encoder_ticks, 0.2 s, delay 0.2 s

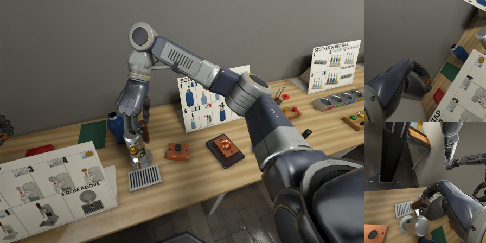R joints 11 85 -67 63 113 -106 -80, 448 1 347, 0 0 -100, -77 64 0, 25, tips 15 27 124, 23 67 125, 6 68 125, -10 42 56, -22 42 51. L joints 67 55 -38 109 59 -90 -19, 493 364 378, 32 12 -94, -89 39 -25, 14, tips 15 -31 124, 24 -60 125, 6 -60 125, -10 -43 56, -22 -42 51. Torso joints 668. Base. Head -17 49. Camera 109 -22 726, 63 -20 -75, -30 -95 0
2175,3019,1288,2768,3337,847,1142,25,15,27,124,23,67,125,6,68,125,-10,42,56,-22,42,51,2816,2673,1616,3290,2717,1026,1835,14,15,-31,124,24,-60,125,6,-60,125,-10,-43,56,-22,-42,51,668,0,0,2048,1851,2602

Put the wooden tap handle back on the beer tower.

2030,3080,1238,2605,3365,782,981,10,16,41,120,23,60,123,6,61,123,-10,41,57,-22,42,50,2816,2671,1615,3292,2716,1027,1835,0,17,-42,121,22,-54,123,6,-57,124,-11,-43,55,-21,-41,52,669,0,0,2048,1853,2601
